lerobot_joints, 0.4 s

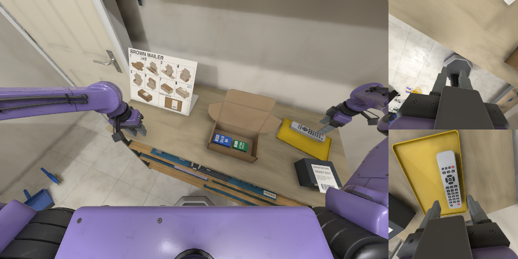R joints 119 44 -13 50 11 -72 -75, 492 -654 939, 0 0 -100, 81 -58 0, 65. L joints 157 49 22 129 -44 -67 67, 403 227 1031, 5 -9 -99, -1 -100 9, 30. Torso joints 794. Base. Head 0 57. Camera 120 0 1496, 54 0 -84, 0 -100 0
{"right_j1.pos": 119.4, "right_j2.pos": 43.9, "right_j3.pos": -13.1, "right_j4.pos": 50.2, "right_j5.pos": 11.2, "right_j6.pos": -71.9, "right_j7.pos": -75.2, "right_grip.pos": 70, "left_j1.pos": 156.8, "left_j2.pos": 49.2, "left_j3.pos": 22.4, "left_j4.pos": 129.5, "left_j5.pos": -43.9, "left_j6.pos": -66.7, "left_j7.pos": 66.7, "left_grip.pos": 32, "t1.pos": 793.5, "forward.pos": 0.0, "left.pos": 0.0, "turn_left.pos": 0.0, "pan.pos": 0.0, "tilt.pos": 57.4}

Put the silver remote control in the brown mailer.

{"right_j1.pos": 112.9, "right_j2.pos": 41.7, "right_j3.pos": -9.9, "right_j4.pos": 51.2, "right_j5.pos": 11.2, "right_j6.pos": -65.7, "right_j7.pos": -75.2, "right_grip.pos": 55, "left_j1.pos": 156.7, "left_j2.pos": 49.2, "left_j3.pos": 22.4, "left_j4.pos": 129.5, "left_j5.pos": -43.8, "left_j6.pos": -66.7, "left_j7.pos": 66.7, "left_grip.pos": 32, "t1.pos": 793.5, "forward.pos": -0.1, "left.pos": 0.0, "turn_left.pos": 0.0, "pan.pos": 0.1, "tilt.pos": 57.2}
